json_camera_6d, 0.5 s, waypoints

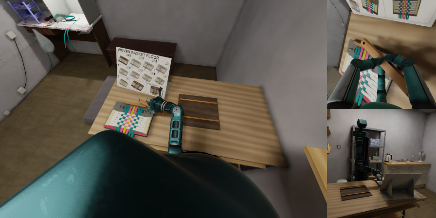R -90 -25 811, -51 1 86, 68 62 39, 13, tips 0 -6 148, 15 9 153, -18 10 153. Base. Head 44 58. Camera 766, 0 -53 -85
{"arm": {"position": [-0.090, -0.025, 0.811], "rotation": [0.528, -0.786, 0.323, 0.680, 0.619, 0.394], "gripper": 0.013, "thumb": [0.000, -0.006, 0.148], "index": [0.015, 0.009, 0.153], "middle": [-0.018, 0.010, 0.153]}, "base": [0.000, 0.000, 0.000], "head": [0.776, 1.016]}

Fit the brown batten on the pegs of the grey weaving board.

{"arm": {"position": [-0.206, -0.026, 0.809], "rotation": [0.260, -0.885, 0.386, 0.742, 0.439, 0.507], "gripper": 0.000, "thumb": [0.000, -0.005, 0.147], "index": [0.001, 0.001, 0.145], "middle": [-0.003, 0.001, 0.145]}, "base": [0.000, 0.000, 0.000], "head": [0.775, 1.015]}
